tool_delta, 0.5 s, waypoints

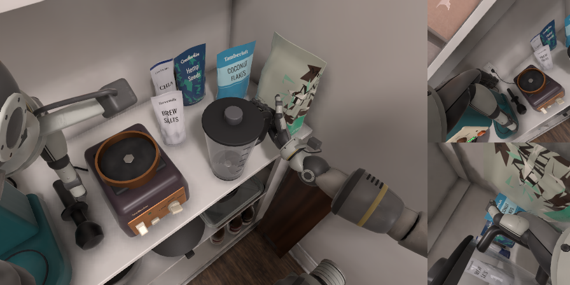R 104 495 438, -94 -26 22, 21 10 97, 12, tips 68 67 60, 18 90 104, 3 94 105, -11 94 101, -25 89 85. L -168 254 154, 0 100 0, 61 0 -79, 81, tips 13 10 103, 18 -89 104, 3 -89 105, -11 -90 102, -24 -88 86. Camera 652, 1 82 58, 100 -1 0

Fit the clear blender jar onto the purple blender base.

R499503506500500500501t500500500i500503498m500500501l500500500 L500500500
